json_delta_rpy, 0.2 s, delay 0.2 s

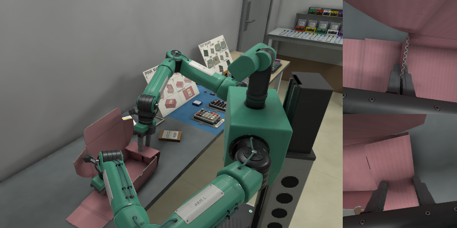R 501 7 94, 7 19 -98, -32 -93 -21, 48. L 609 237 37, 33 -14 -93, -39 -92 0, 2. Base. Camera 214 870 812, 15 -84 -52, -98 -18 0

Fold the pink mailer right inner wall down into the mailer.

{"right": {"position": {"x": 5.7, "y": 3.7, "z": -15.8}, "rotation": {"roll": -6.6, "pitch": -3.6, "yaw": -0.5}, "grip": 0.43}, "left": {"position": {"x": -0.3, "y": 0.0, "z": 0.3}, "grip": 0.00}}
